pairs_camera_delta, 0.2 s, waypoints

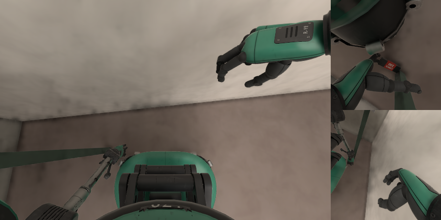R 168 -73 292, -1 27 96, -94 -33 9, 48, tips 15 15 124, 23 78 125, 7 78 125, -10 40 66, -22 39 59. L -360 276 818, -77 -1 63, -61 -26 -75, 96, tips 80 9 104, 27 -143 97, 5 -138 114, -17 -145 98, -37 -122 87. Base. Head 0 46. Camera 981, 0 -27 -96

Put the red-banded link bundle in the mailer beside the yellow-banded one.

R: position x=+1 y=+1 z=+0 rotation rx=+0.3 ry=-0.1 rz=-0.4 grip=+1 thumb thumb_x=+0 thumb_y=+0 thumb_z=+0 middle middle_x=+0 middle_y=+0 middle_z=+0 ring ring_x=+0 ring_y=-1 ring_z=+0 little little_x=+0 little_y=+0 little_z=-1 | L: position x=-6 y=-1 z=-4 rotation rx=-0.1 ry=-1.3 rz=+0.3 grip=-1 thumb thumb_x=+0 thumb_y=+0 thumb_z=+0 index index_x=+0 index_y=+0 index_z=+1 middle middle_x=+2 middle_y=+12 middle_z=+7 ring ring_x=+0 ring_y=+1 ring_z=+0 little little_x=-1 little_y=+0 little_z=-1 | base forward=+0 left=-1 turn_left=+0.0
